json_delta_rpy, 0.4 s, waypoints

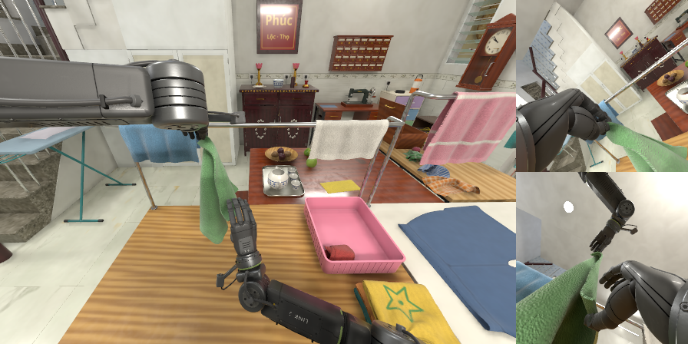R 523 73 1083, 93 34 14, -13 -5 99, 55, tips 12 6 104, 18 73 105, 4 73 105, -11 74 102, -23 75 92. L 558 129 1289, 45 11 -88, -86 -22 -47, 0, tips 12 -38 103, 19 -45 106, 4 -35 103, -11 -38 102, -24 -40 92. Base. Head 0 32. Camera 143 1 1447, 85 0 -53, 0 -100 0

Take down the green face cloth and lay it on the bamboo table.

{"right": {"position": {"x": 0.2, "y": -0.3, "z": -2.8}, "grip": 0.55, "thumb": {"thumb_x": 0.0, "thumb_y": 6.0, "thumb_z": 0.0}, "index": {"index_x": 0.0, "index_y": -5.0, "index_z": 0.0}, "middle": {"middle_x": 0.0, "middle_y": -5.0, "middle_z": 0.0}, "ring": {"ring_x": 0.0, "ring_y": -4.0, "ring_z": 0.0}, "little": {"little_x": 0.0, "little_y": -4.0, "little_z": 0.0}}, "left": {"position": {"x": 0.1, "y": 0.3, "z": 0.0}, "thumb": {"thumb_x": 5.1, "thumb_y": -27.5, "thumb_z": -17.0}, "index": {"index_x": -3.9, "index_y": 21.8, "index_z": -10.5}, "middle": {"middle_x": 0.7, "middle_y": 3.2, "middle_z": -2.9}, "ring": {"ring_x": 0.0, "ring_y": -0.7, "ring_z": 0.0}, "little": {"little_x": 0.1, "little_y": 0.0, "little_z": 0.0}}, "base": {"forward": 0.1, "left": -0.2, "turn_left": 0.0}, "head": {"pan": 0.0, "tilt": 0.1}}
